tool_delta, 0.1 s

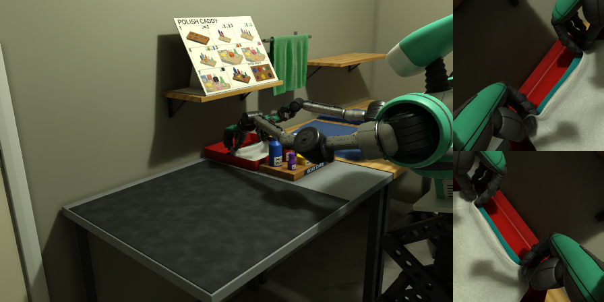R 147 513 1776, -20 96 19, -90 -26 34, 0, tips 16 46 122, 22 57 126, 4 53 124, -12 50 122, -28 51 109. L 21 513 1645, -20 96 21, 38 27 -88, 0, tips 16 -44 122, 24 -55 126, 4 -55 124, -13 -50 122, -28 -52 110. Base. Camera 1365, -1 30 95, 100 3 0

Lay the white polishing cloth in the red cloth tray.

R498504502499500500500t502521490i498484493m500495498r500500500l500500500 L498496501501499500500t502480490i497515494m501505498r500499500l500500500 B500500500
